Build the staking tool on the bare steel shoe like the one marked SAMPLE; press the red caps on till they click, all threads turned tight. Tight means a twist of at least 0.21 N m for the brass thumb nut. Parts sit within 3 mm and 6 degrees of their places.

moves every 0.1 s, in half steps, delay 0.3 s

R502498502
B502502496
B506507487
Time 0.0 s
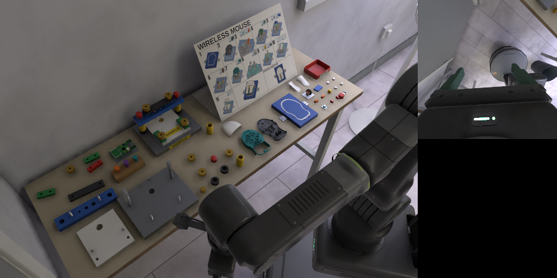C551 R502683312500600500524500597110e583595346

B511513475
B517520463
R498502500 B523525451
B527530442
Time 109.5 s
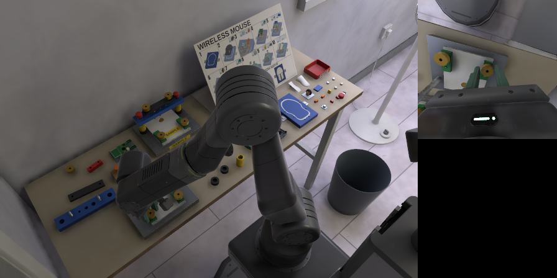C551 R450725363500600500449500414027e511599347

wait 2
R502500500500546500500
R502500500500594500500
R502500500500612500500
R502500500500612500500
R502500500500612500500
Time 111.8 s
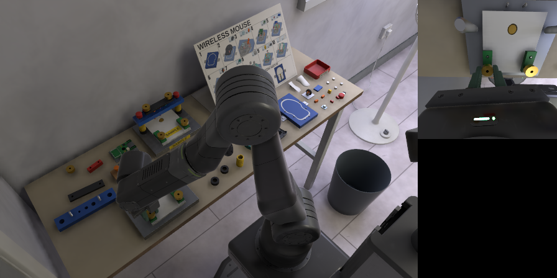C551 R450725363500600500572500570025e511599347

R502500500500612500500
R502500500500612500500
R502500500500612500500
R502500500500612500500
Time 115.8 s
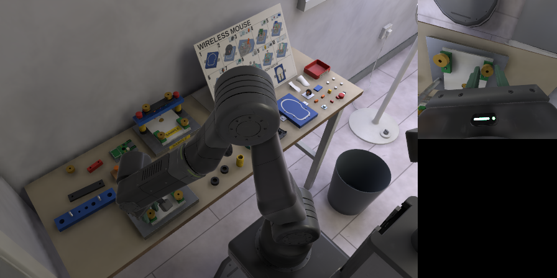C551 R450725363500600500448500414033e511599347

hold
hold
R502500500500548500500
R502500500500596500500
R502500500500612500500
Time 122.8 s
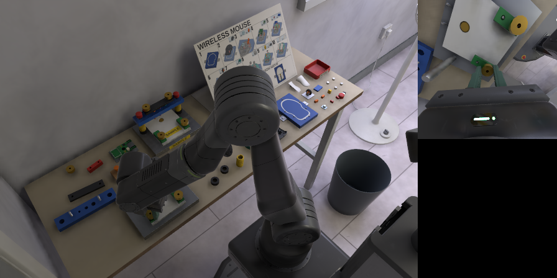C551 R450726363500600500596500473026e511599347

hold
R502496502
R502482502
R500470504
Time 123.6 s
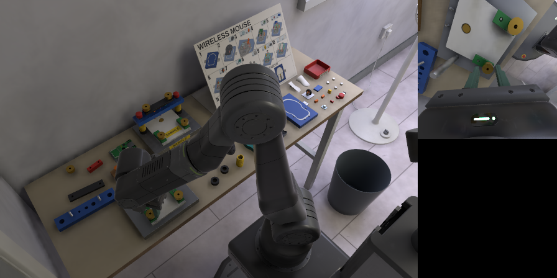C551 R450721363500600500596500471036e513598347

R442500604500526500500
R429504599500530500500
R416504586500532500500
R405502574502534500500
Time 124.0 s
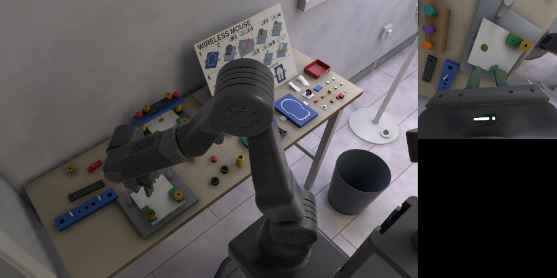C551 R443718380500600500592500461030e510599352

R396502565502530500500
R393504557502524502500
R395506555502516502500
R404510554500508502500
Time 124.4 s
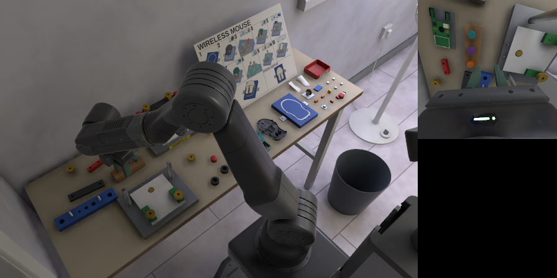C551 R426718396501600500581499442030e494607362

R425522546
R452530535
R476528520
R491524507
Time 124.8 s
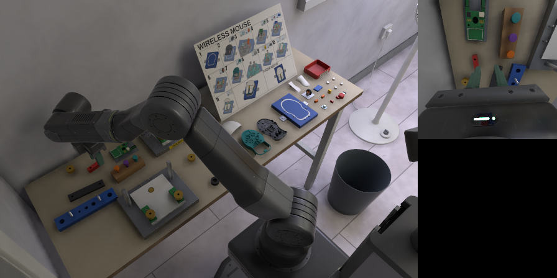C551 R401721410501600499573499432030e477622369

R500514500
hold
hold
hold
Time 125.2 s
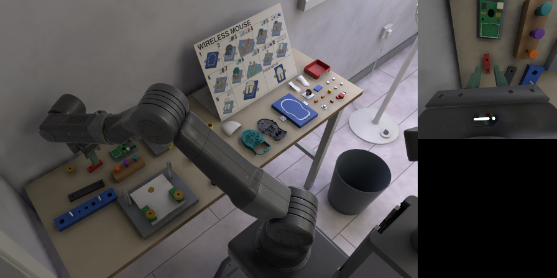C551 R396727414500600499573500432030e470630373

hold
hold
hold
R502496498
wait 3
R502506500500502500500
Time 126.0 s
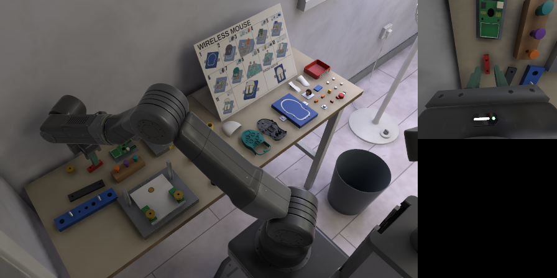C551 R396727414500600500573500432030e470630373

R502516500
R502526500500502500500
R502530500
R502524498
R502516498
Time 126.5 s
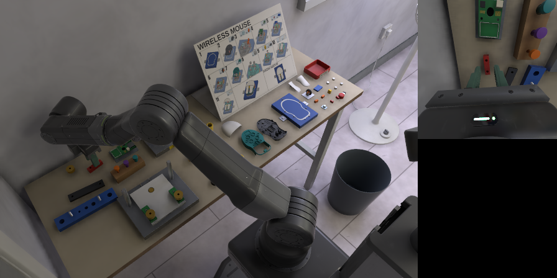C551 R396729414500600500573500431030e469630373

hold
hold
R502498500502500500470
R502498500
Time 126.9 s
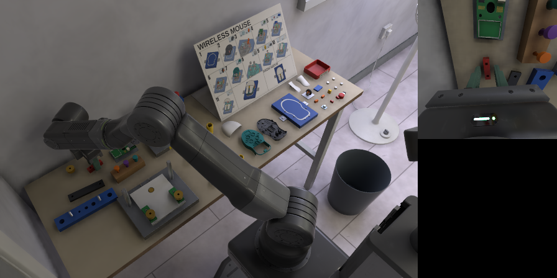C551 R396734414500600500572500431030e467632374

hold
hold
hold
hold
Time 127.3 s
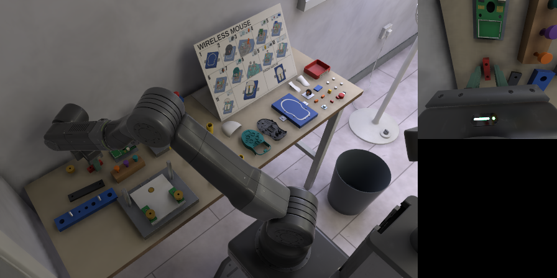C551 R396735414500600500572500431030e467633373

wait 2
R502476500
R506454499
R517434494500502500500
R532428485
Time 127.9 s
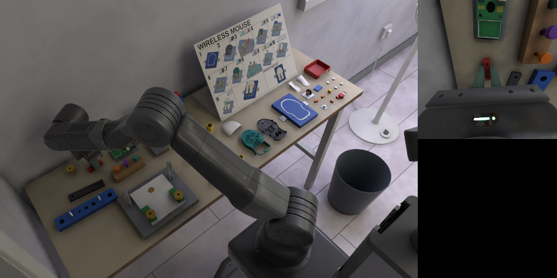C551 R396735414500600500572500431013e467633373

R557438476500504500500
R580458466498508500500
R601478457498510500500
R616492450500510500500
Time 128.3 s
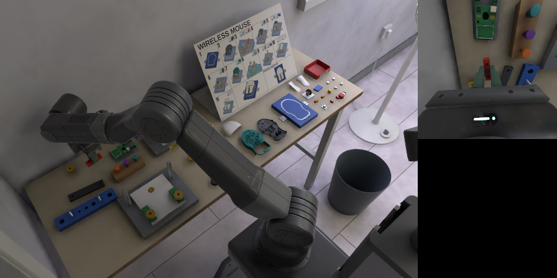C551 R399722412500600501572500430013e473625371

R620500449500510500500
R614506450500510498500
R593520460500508498500
R565532471500506500500
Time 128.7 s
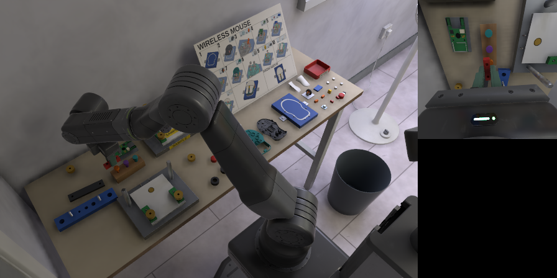C551 R419717403499600500567501426013e490611365

R536536486
R515530496
R504516498
R502504500
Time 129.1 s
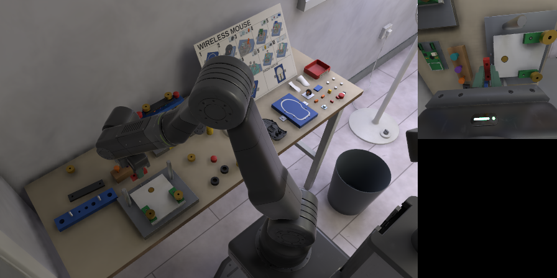C551 R439721395500600501562501422013e502603360

hold
hold
hold
hold
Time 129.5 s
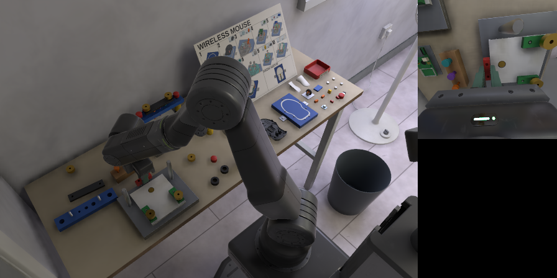C551 R441726394500600500562500421013e501604361

hold
R502500500
R502504500
R504508502
R504510502
R502510500
R500508498
R500508500
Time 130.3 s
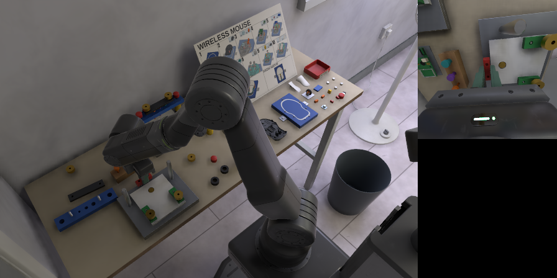C551 R441727394500600500562500421013e500604361

R502508500
hold
hold
R502500500
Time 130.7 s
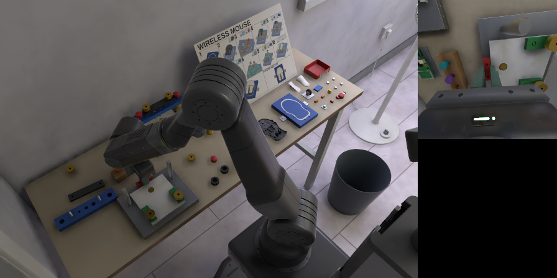C551 R441729394500600500562500421013e498605361

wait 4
R502500500
hold
hold
R502500500500500500510
R502500500500500500509
hold
hold
hold
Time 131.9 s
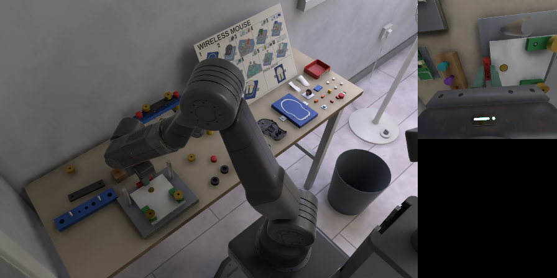C551 R441730394500600500562500421013e498605361

hold
R502490500
R504472500
R514448500
R530428501
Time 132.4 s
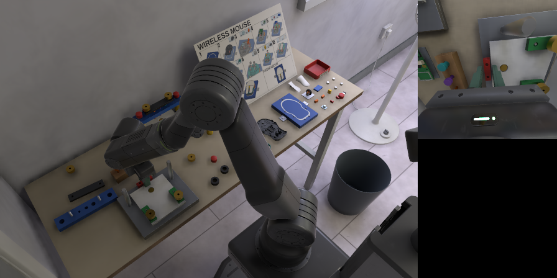C551 R441730394500600500562500421022e498606362

R556420502500500500522
R582424505
R598440505
R600462505
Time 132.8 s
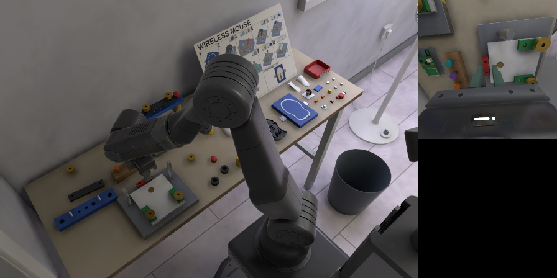C551 R443722395500600500562500421022e506601360

R602490505
R610518506
R612540506
R610554506
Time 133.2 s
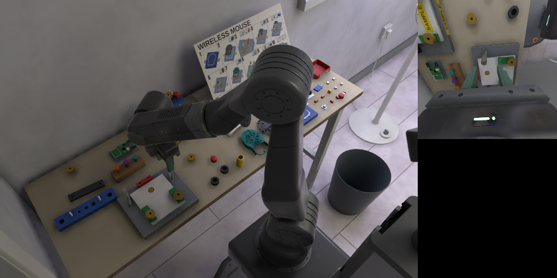C551 R463707396499600500562501421044e527595355

R592562504
R568564501
R542558503
R518542502
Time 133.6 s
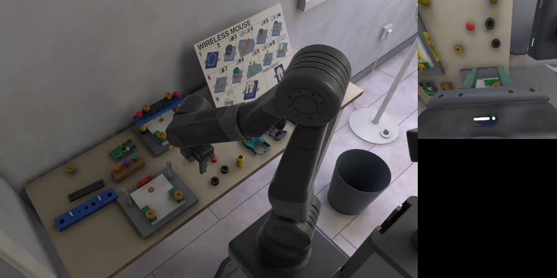C551 R487715397500600500562500421044e538593352

R504526500
hold
hold
hold
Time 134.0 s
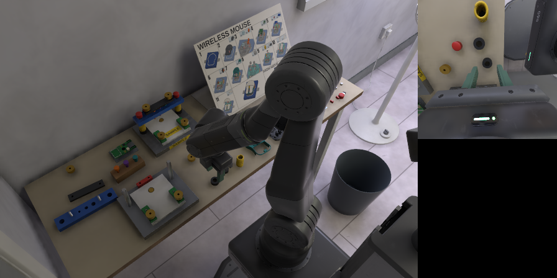C551 R498727397500600500562500421044e534594356

hold
hold
hold
hold
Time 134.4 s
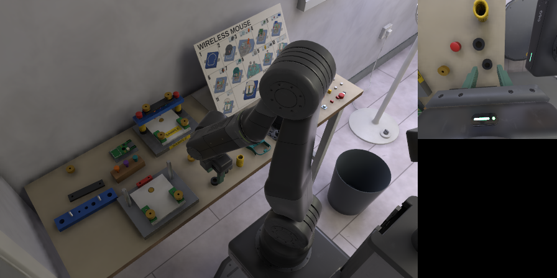C551 R497728397500600500562500421044e532594357

hold
R500500500
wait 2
R500508500
R500516500
R502526498
R502530498
R500524500
R500516500
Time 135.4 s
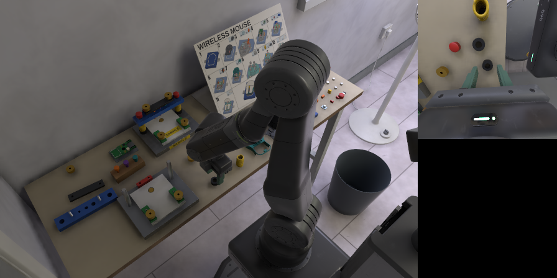C551 R497730397500600500562500421044e530594358

hold
hold
R500500500500500500460
R500500500500500500460
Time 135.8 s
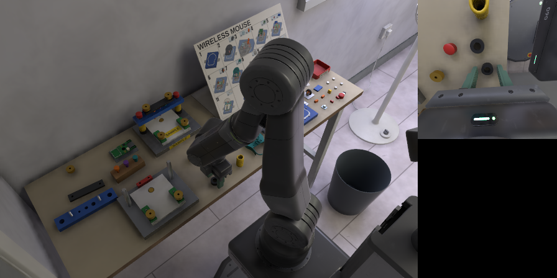C551 R497735397500600500562500421044e525596361

R500500500500500500460
R502498500
hold
R500500500500500500473
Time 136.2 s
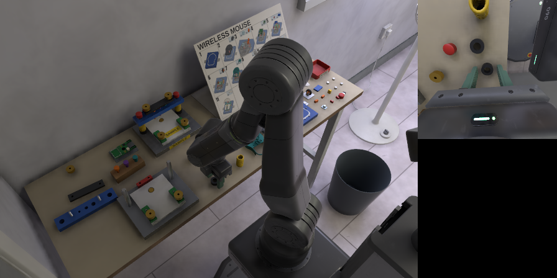C551 R497735397500600500562500421044e524596361

R500500500
hold
hold
hold
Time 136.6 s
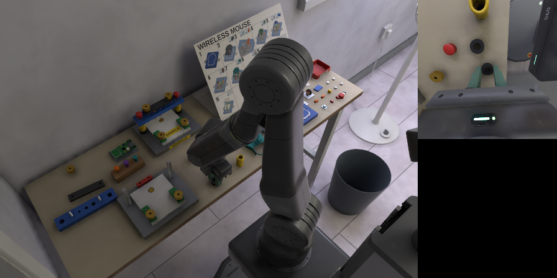C551 R497735397500600500562500421026e525596361

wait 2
R500484500
R500464500
R492438499
R480418500
R458414501
R435422503
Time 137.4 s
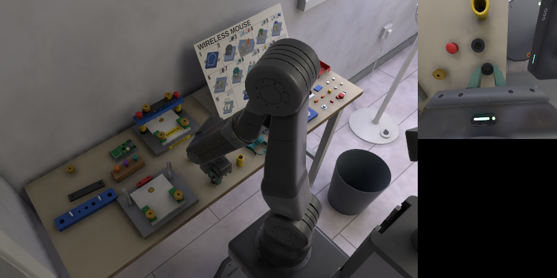C551 R497733397500600500562500421026e529595359

R415434505
R405444504
R407454504
R417464503
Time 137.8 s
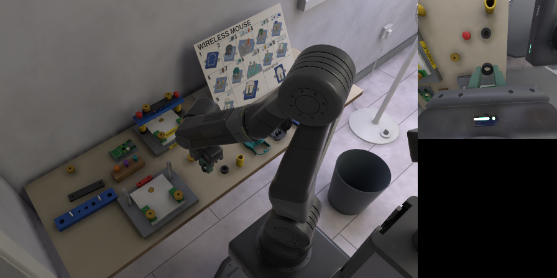C551 R491716398500600501562500421026e539593352

R437482503
R457500503
R478514502
R492518499
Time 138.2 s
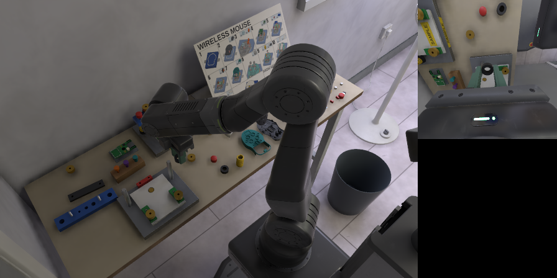C551 R471704398501600500562500421026e532594354

R500512500
hold
hold
hold
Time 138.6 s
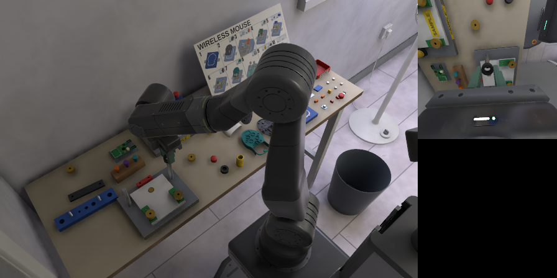C551 R462705399500600500562500421026e526595356

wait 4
R500504498
R500508498
R500512500
R502514500
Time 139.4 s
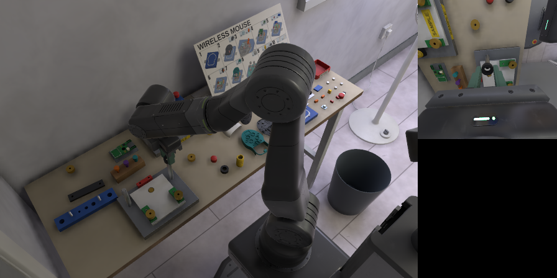C551 R462706399500600500562500421026e526595356

R502522500
R502532500
R500542500
R500550500
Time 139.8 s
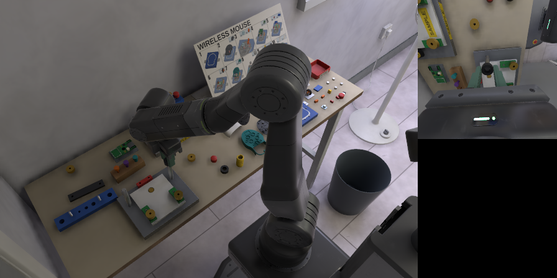C551 R462709399500600500562500421026e524595357

R502554500
R502552500
R502546500
R502538498
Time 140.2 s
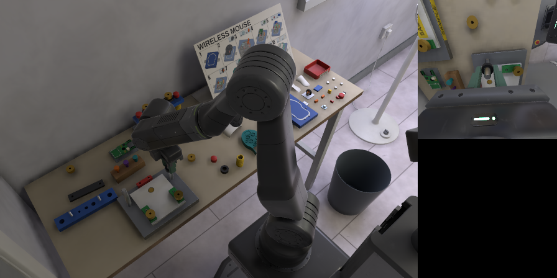C551 R462718399500600500562500421026e518597359

R502526498
R502514500
hold
R502500500
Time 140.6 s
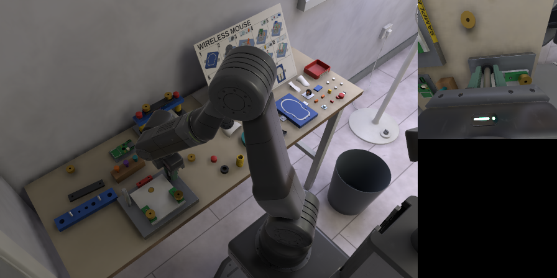C551 R462729399500600500562500421026e511600362

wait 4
R502498498
hold
hold
hold
R502500500500500500510
